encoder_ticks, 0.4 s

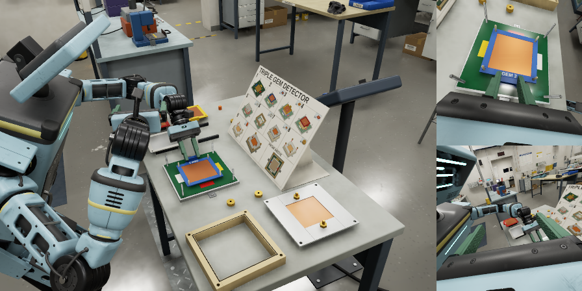R joints 81 43 -14 117 -57 67 -23, 429 -141 335, 2 100 -10, 100 -3 -1, 110. L joints 100 38 -75 102 -92 52 -16, 548 40 37, 20 -68 -71, -96 -28 0, 33. Torso joints 389. Base. Camera 554 -1004 749, 7 84 -54, 99 -12 -5
2967,2542,1891,3378,1401,2807,1782,110,3182,2484,1196,3211,998,2645,1865,33,389,0,0,2048

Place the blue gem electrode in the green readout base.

2967,2542,1891,3378,1401,2807,1782,110,3176,2483,1194,3210,994,2640,1862,0,389,0,0,2048
